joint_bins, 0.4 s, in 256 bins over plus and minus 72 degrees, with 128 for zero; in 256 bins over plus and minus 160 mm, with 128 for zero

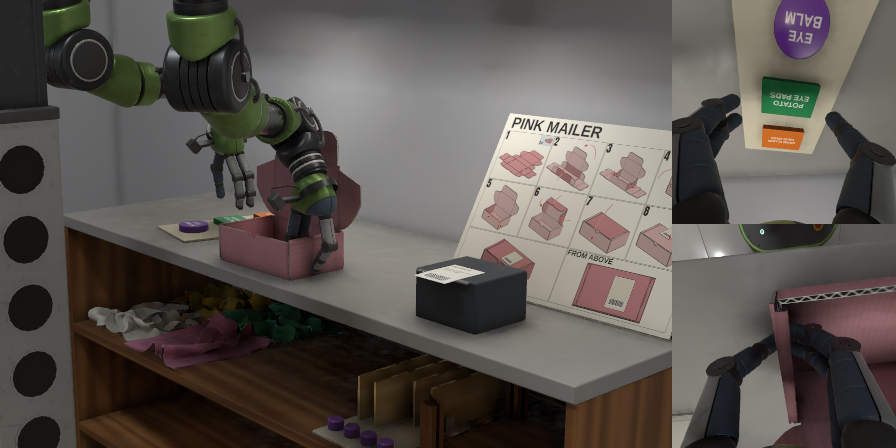R joints -31 3 76 -31 -99 -57, 406 -82 23, -1 4 -100, 2 100 4, 4, tips 0 -10 143, 12 10 145, -12 10 145. L joints 2 5 80 -40 -74 -93, 523 298 69, 9 -2 -100, 19 98 0, 94, tips 0 56 146, 12 -55 147, -12 -55 147. Torso joints 827. Base. Camera -735 -1424 476, 65 73 -21, 75 -67 0

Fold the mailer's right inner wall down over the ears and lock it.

126 130 125 125 126 130 0 128 128 128 128 127 128 128 127 127 129 129 125 128 132 126 192 128 128 128 128 128 128 128 128 128 128 128 128 128
